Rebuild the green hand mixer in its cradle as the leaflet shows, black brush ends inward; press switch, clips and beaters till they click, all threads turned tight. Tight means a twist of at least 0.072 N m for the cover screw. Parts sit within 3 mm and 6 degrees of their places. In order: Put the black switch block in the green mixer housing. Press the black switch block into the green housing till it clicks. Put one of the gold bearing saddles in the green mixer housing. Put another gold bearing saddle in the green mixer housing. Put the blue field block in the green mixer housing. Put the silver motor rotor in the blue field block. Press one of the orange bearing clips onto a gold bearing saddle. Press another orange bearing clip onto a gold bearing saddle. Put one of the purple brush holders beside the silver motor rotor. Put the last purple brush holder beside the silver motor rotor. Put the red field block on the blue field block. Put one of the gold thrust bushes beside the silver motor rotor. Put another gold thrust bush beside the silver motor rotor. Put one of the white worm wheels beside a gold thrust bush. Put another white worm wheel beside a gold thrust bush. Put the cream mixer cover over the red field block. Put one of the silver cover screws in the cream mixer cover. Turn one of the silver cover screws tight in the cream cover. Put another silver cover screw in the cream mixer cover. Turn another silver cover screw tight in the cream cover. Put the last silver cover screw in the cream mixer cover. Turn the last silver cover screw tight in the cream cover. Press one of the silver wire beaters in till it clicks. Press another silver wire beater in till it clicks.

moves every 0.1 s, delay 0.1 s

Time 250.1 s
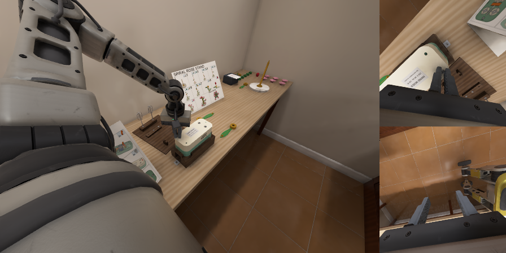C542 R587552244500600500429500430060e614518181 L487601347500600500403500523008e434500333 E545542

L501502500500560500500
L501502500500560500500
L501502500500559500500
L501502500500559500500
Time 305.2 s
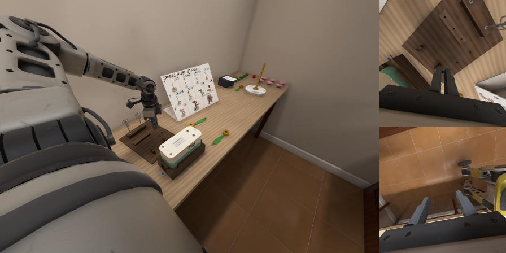C542 R587552244500600500429500430060e614518181 L458606370499600500492500600008e417511326 E545542

L528489484500452499500
L528488485500453500500e512488505
L528488485500453500500e516486506
L528489484500453500500e517485505
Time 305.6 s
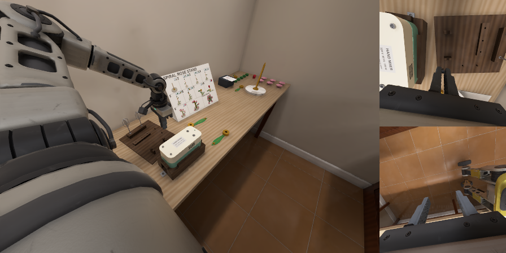C542 R587552244500600500429500430060e614518181 L471601363499600500429499571008e421507328 E545542

L525490486500457499500e517485504
L523491488500461499500
L524491490500460499500
L527490491499456500500
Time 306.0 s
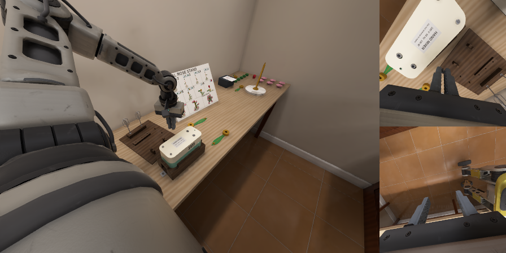C542 R587552244500600500429500430060e614518181 L482597357500600500401500516008e429500330 E545542

L529488495499454500500
L530488499500453500500
L531489503500452500500
L531490506500453500500e531490503
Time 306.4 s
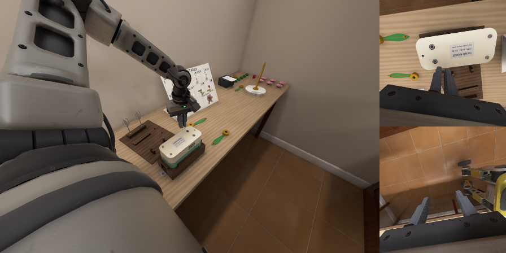C542 R587552244500600500429500430060e614518181 L494592355499600500413499450008e441493332 E545542

L530494508500455499500e524500506
L526501507500460499500e519507508
L515513504500476500500e515510508
L505521501500491500500e512511507
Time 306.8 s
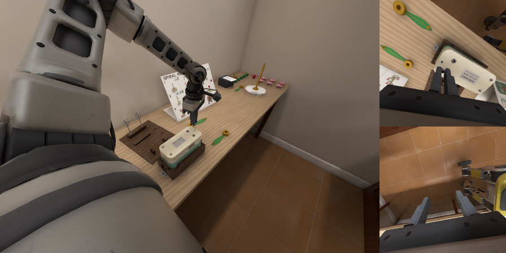C542 R587552244500600500429500430060e614518181 L506591358500600499458499409008e453492334 E545542

L501516500e506507504
hold
hold
hold
L499505500
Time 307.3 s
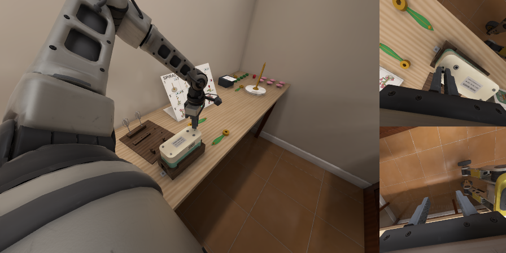C542 R587552244500600500429500430060e614518181 L507596358500600500461500408008e457494336 E545542

L499509499
L500509499
L500507500
L500506500
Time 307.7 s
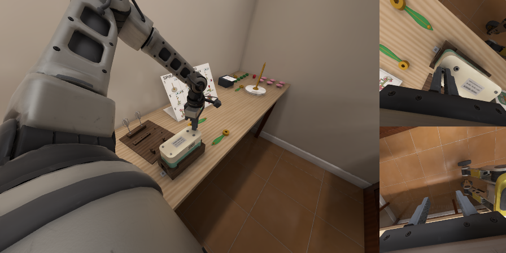C542 R587552244500600500429500430060e614518181 L507599358500600499461499408008e458495336 E545542

L500505500
hold
L500502500
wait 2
L500502500500524500500
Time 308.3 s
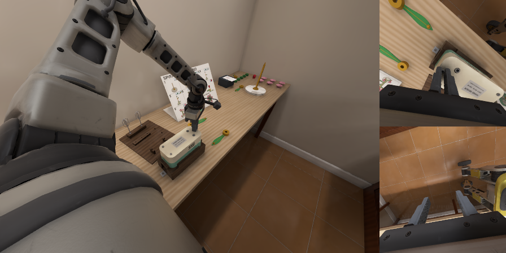C542 R587552244500600500429500430060e614518181 L507600358500600500461500408008e458496337 E545542

L500501500500549500500
L500501499500559500500
L499501499500560500500
L499501499500559500500
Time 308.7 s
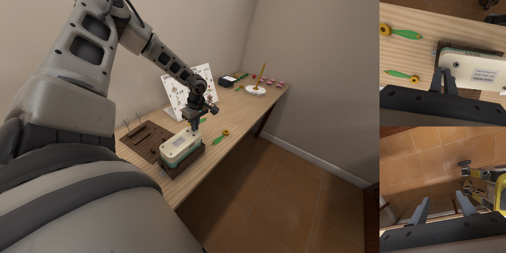C542 R587552244500600500429500430060e614518181 L507600358500600500418500443008e455499338 E545542

L499501499500559500500e488511503
L499501499500559500500
L499501500499559500500
L499501500499559500500
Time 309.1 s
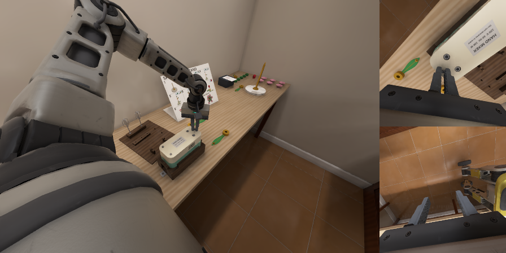C542 R587552244500600500429500430060e614518181 L507601358500600501404500527008e451503339 E545542

L499501500500559500500
L499501500500559500500
L499501500500559500500e494510502
L499501500500560500500e498504501
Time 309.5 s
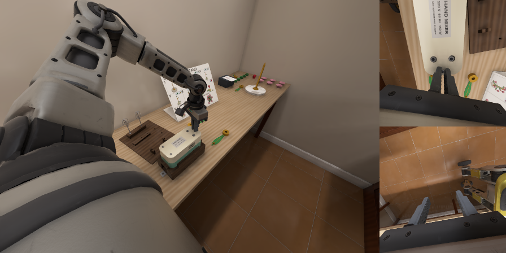C542 R587552244500600500429500430060e614518181 L507601358500600500459500591008e449506340 E545542

L499501501500560500500
L499501501500559500500
L499501501500559500500
L499501501500559500500e503495499
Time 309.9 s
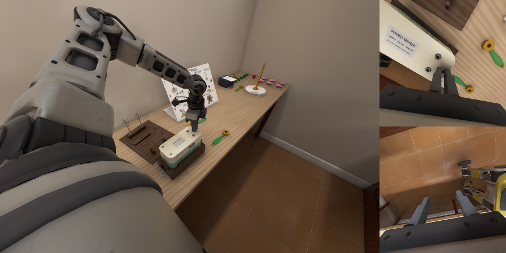C542 R587552244500600500429500430060e614518181 L507601358500600500545500589008e447508340 E545542

L499501501500559500500
L499501501501559500500
L500501501501559500500e502499500
L500501501500559500500
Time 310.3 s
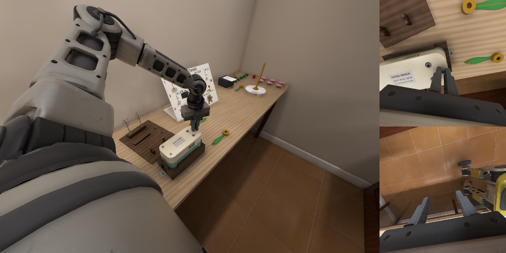C542 R587552244500600500429500430060e614518181 L507601358500600500597500522008e448508340 E545542

L500501501500559500500
L500501501501559500500
L500501501501555500500
L500501501500535500500
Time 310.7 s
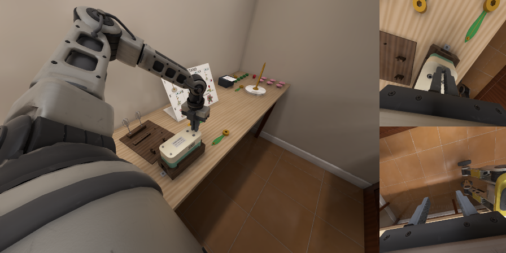C542 R587552244500600500429500430060e614518181 L507601358500600500580500439008e447508340 E545542

hold
hold
hold
L500501501500500500510
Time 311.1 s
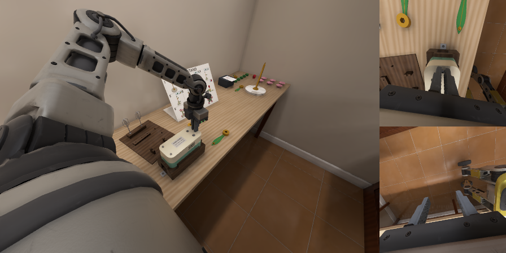C542 R587552244500600500429500430060e614518181 L507601358500600500557500418008e447509340 E545542

L500501501500500500508
hold
L501500500
L501500500501486500500
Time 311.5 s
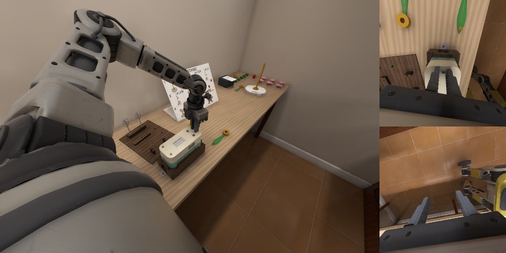C542 R587552244500600500429500430060e614518181 L506601358500600499557500418016e447509340 E545542

L500499500500463500500
L500499500500446500500
L500500500500440500500
L500500499500439500500e503495499
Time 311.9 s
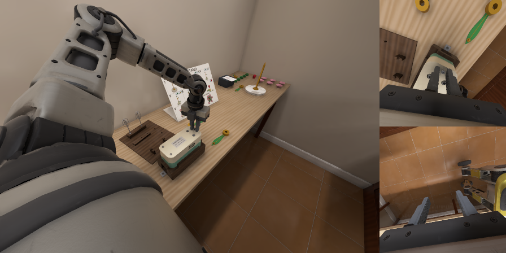C542 R587552244500600500429500430060e614518181 L507601358500600500593500463016e448507340 E545542

L500500500500440500500
L499500500500440500500
L500500500500439500500
L500500500500439500500
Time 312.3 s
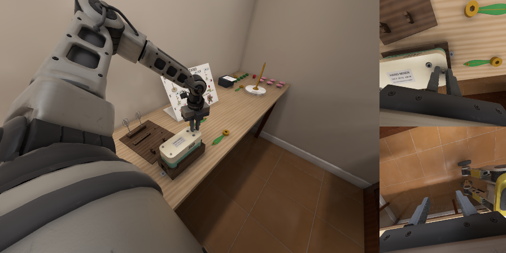C542 R587552244500600500429500430060e614518181 L506601358500600500587500549016e450504339 E545542

L500500500500440500500
L500500500500440500500
L500500500500440500500
L500500500500440500500
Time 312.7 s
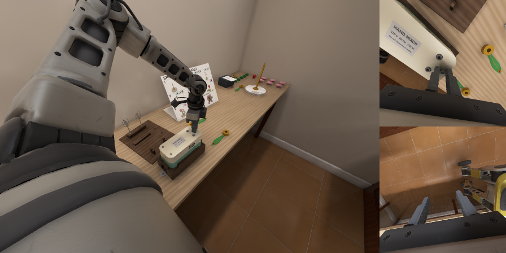C542 R587552244500600500429500430060e614518181 L507601358500600500516500599016e454500338 E545542

L500500500500439500500e510491497
L500500500500439500500e504496499
L500500500500440500500e501499500
L500500500500440500500e501499499
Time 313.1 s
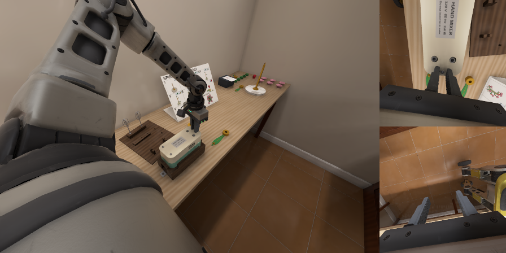C542 R587552244500600500429500430060e614518181 L506601358500600500432500574016e458497337 E545542

L500500500500440500500e500501500
L500500500500440500500e498502501
L500500500500440500500e501500500
L500500500500439501500e501500500
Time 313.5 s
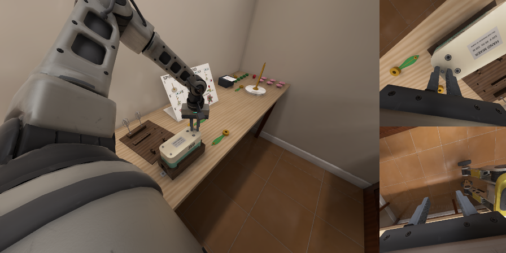C542 R587552244500600500429500430060e614518181 L506601358500600500400500494016e457497337 E545542

L500500500500439501500e500500500
L500500500500440500500e500500500
L500501500500440500500
L500500500500440500500
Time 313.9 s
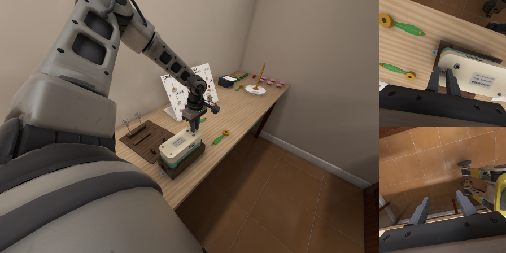C542 R587552244500600500429500430060e614518181 L507601358500600500443500418016e458497337 E545542

L500499500500439500500
L500499500500453500500e512491495
L500500500500477500500
L500501500500494500484
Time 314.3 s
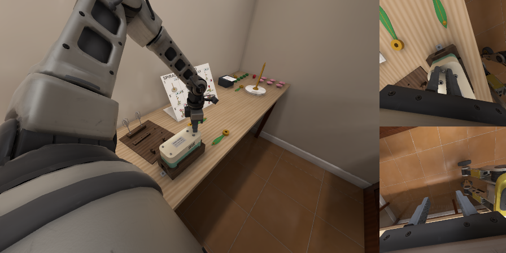C542 R587552244500600500429500430060e614518181 L507601358500600500514500401016e464492335 E545542

L500500500
hold
hold
L500500500500513500500
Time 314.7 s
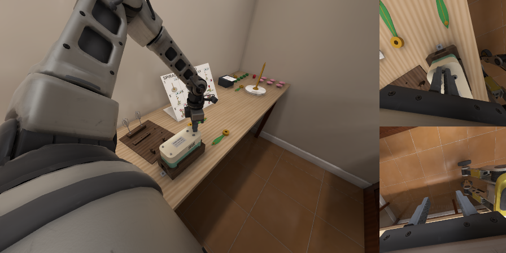C542 R587552244500600500429500430060e614518181 L507601358500600500516500401008e464492335 E545542

L500500500500537500500e484511506
L500500500500555500500e475518509
L500500500500560500500
L500500500500560500500
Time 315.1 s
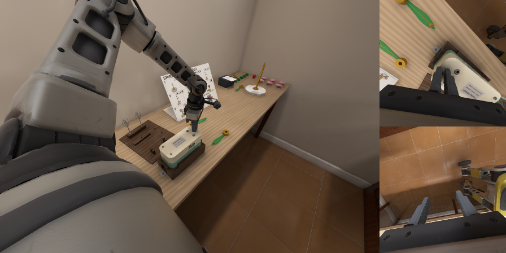C542 R587552244500600500429500430060e614518181 L507601358500600500458500409008e459496337 E545542

L500500500500560500500
L500500500500560500500
L500500500500560500500
L500500500500560500500
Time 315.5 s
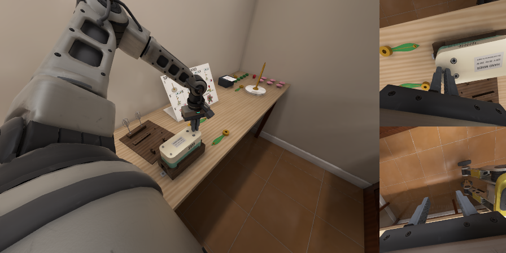C542 R587552244500600500429500430060e614518181 L507601358500600500403500475008e454501339 E545542

L499500500500560500500
L499500500500561500500
L499500500500561500500
L499500500500560500500
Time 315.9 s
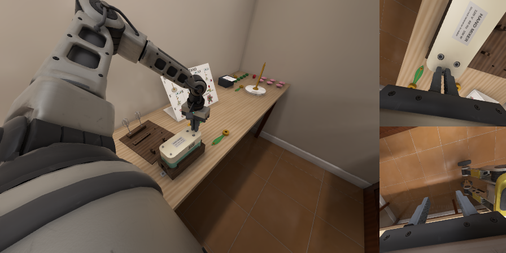C542 R587552244500600500429500430060e614518181 L507601358500600500420500560008e450504339 E545542

L499500500500560500500
L499500500500560500500e493508501
L499500500500560500500
L499500500500561501500
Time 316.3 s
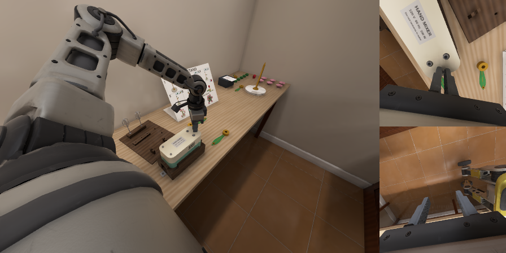C542 R587552244500600500429500430060e614518181 L507601358500600500497500600008e448507340 E545542

L499500500500561501500e504496500
L499500500500560500500
L499500500500560500500
L499500500500560500500e502500500
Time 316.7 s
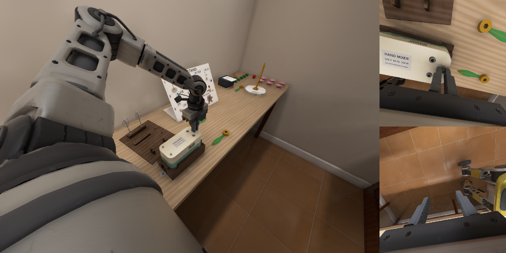C542 R587553244500600500429500430060e614518181 L507601358500600500576500565008e448508340 E545542

L499500500500561500500
L499500501500561500500
L499500501500560500500
L499500501501560500500e504495499
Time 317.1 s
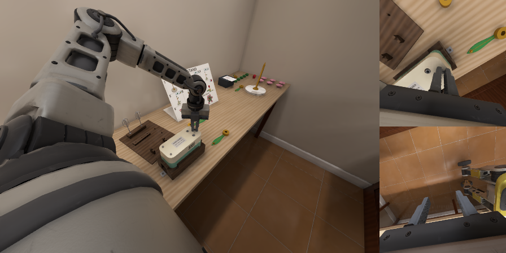C542 R587552244500600500429500430060e614518181 L507601358500600500598500480008e447508340 E545542

L500500500501560500500
L500500500500547500500
L500500500500523500500
L500500500500506500500
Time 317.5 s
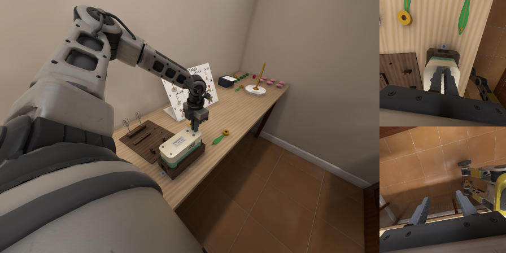C542 R587552244500600500429500430060e614518181 L507601358500600500559500419008e448508340 E545542

hold
hold
L500500500500500500510
L500500500500500500508
hold
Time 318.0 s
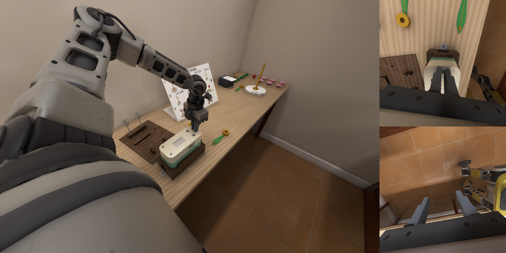C542 R587552244500600500429500430060e614518181 L507601358500600500557500418016e448508340 E545542

hold
L500500500500487500500
L500499500500463500500
L500499500500446500500
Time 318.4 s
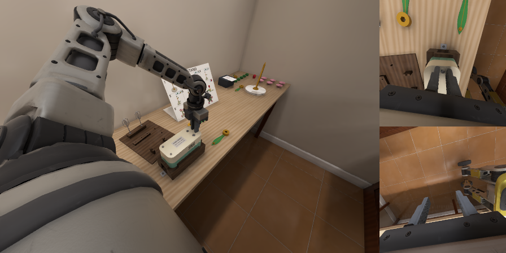C542 R587552244500600500429500430060e614518181 L507601358500600500563500422016e448508340 E545542

L500499500500440500500
L500500500500440500500
L500500500500440500500
L500500500500440500500
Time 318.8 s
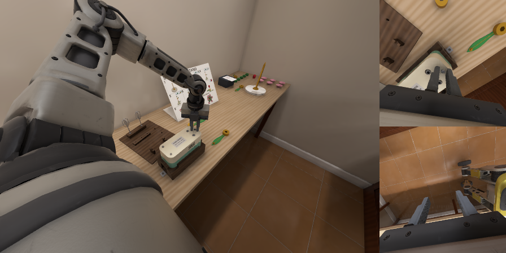C542 R587552244500600500429500430060e614518181 L506601358500600500600500495016e450504339 E545542

L500500500500439500500
L500500500500439500500
L500500500500440500500
L500500500500440500500
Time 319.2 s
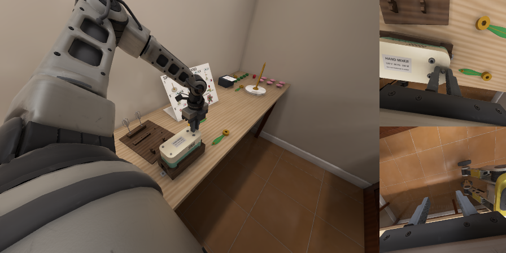C542 R587552244500600500429500430060e614518181 L507601358500600500566500575016e454500338 E545542

L500499501500440500500e509492497
L500500501500440500500e503497499
L500500500500439500500e499501501
L500500500500439500500e499501501
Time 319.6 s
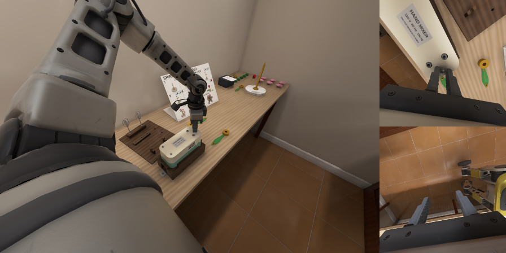C542 R587552244500600500429500430060e614518181 L506601358500600500483500598016e458497337 E545542

L500500500500440500500e499500500
L500501500500440500500e500500500
L500500500500440500500e501499499
L500500500500439500500e500500500
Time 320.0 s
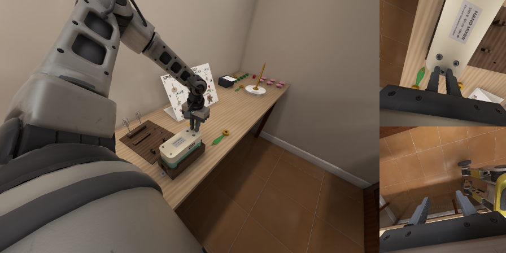C542 R587552244500600500429500430060e614518181 L507601358500600500412500548016e458497337 E545542

L500500500500439500500e500500500
L500500500500440500500e501499500
L500500500500440500500e499501500
L500500499500440500500e501500500
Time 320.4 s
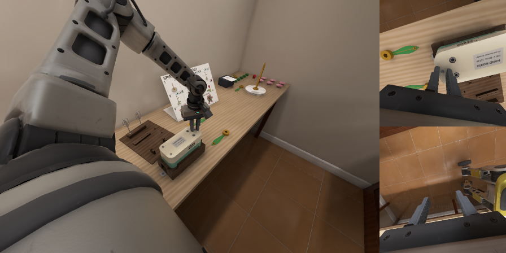C542 R587552244500600500429500430060e614518181 L507601358500600500408500461016e458497337 E545542

L500500500500440500500e502499500
L500500500500439500500
L500500500500439500500e513491496
L500500500500453500500
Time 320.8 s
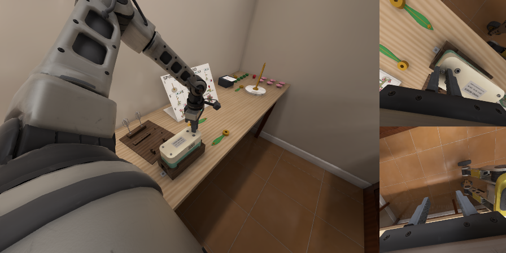C542 R587552244500600500429500430060e614518181 L507601358500600500473500404016e459496337 E545542

L500500500500477500500
L500500500500494500484
hold
hold
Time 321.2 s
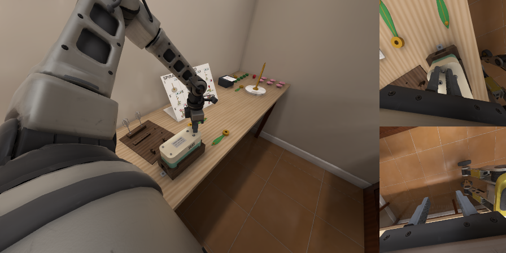C542 R587552244500600500429500430060e614518181 L507601358500600500516500401011e462493336 E545542

hold
L500500500500514500500
L500500500500537500500
L500500500500554500500
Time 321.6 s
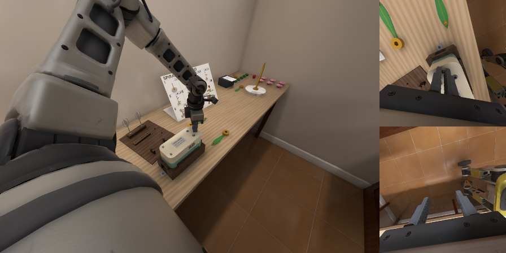C542 R587552244500600500429500430060e614518181 L507601358500600500508500400008e462494336 E545542

L500500500500560500500
L500500500500560500500
L500500500500560500500e486515505
L500500500500560500500
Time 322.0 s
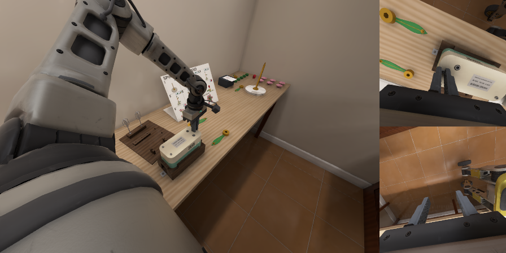C542 R587552244500600500429500430060e614518181 L507601358500600500431500427008e456498338 E545542

L500500500500560500500
L500500500500561500500
L499500500500561500500
L499500499500560500500
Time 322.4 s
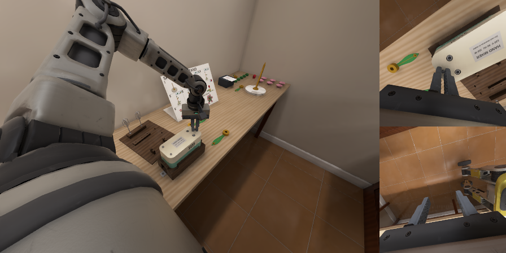C542 R587552244500600500429500430060e614518181 L507601358500600500400500509008e452503339 E545542

L499500499500560500500e493509502
L499500500500560500500
L499500500500560500500
L499500500500561501500
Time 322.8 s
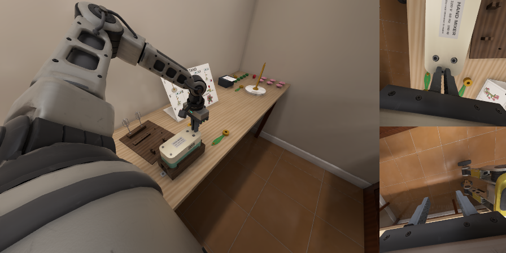C542 R587552244500600500429500430060e614518181 L507601358500600500444500583008e449507340 E545542

L499500500500561501500e501500500
L499500500500560500500
L499500500500560500500
L499500500500560500500e501497499
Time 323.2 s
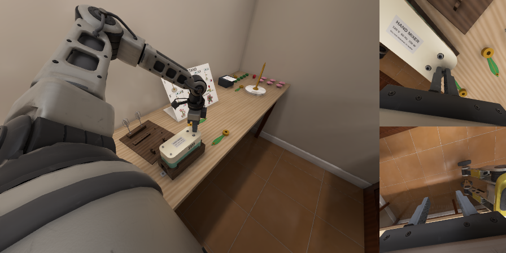C542 R587552244500600500429500430060e614518181 L507601358500600500530500595008e448508340 E545542

L499500500500560500500
L499500500500561500500
L499500500500561500500e500499500
L499500501500560500500
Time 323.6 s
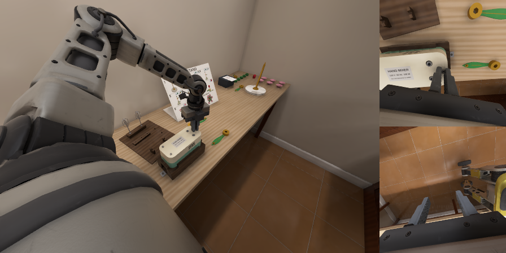C542 R587552244500600500429500430060e614518181 L507601358500600500593500536008e448508340 E545542

L499500501501560500500
L499500501501560500500
L500500501500560500500
L500500500500547500500
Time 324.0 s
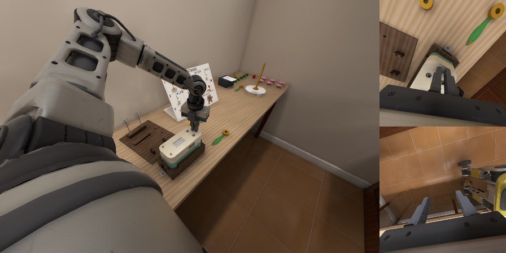C542 R587552244500600500429500430060e614518181 L507601358500600500586500450008e447509340 E545542

L500500500500524500500
hold
hold
hold
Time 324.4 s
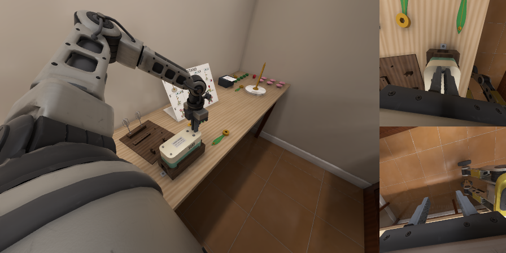C542 R587552244500600500429500430060e614518181 L507601358500600500557500418008e447509340 E545542

L500500500500500500510
L500500500500500500508
hold
hold
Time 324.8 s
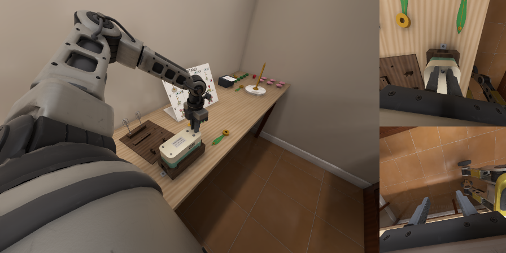C542 R587552244500600500429500430060e614518181 L507601358500600500557500418016e447509340 E545542

L500499500500486500500
L500499500500463500500
L500499500500446500500
L500500500500440500500
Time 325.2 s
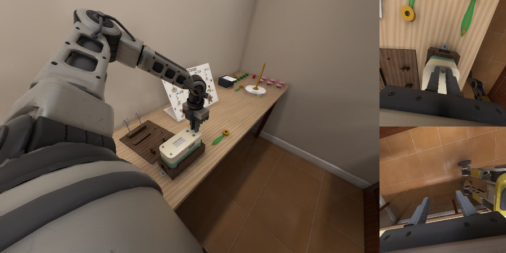C542 R587552244500600500429500430060e614518181 L507601358500600500576500435016e447509340 E545542

L500500500500439500500
L500500500500440500500e504495499
L500500500500440500500
L500500500500440500500
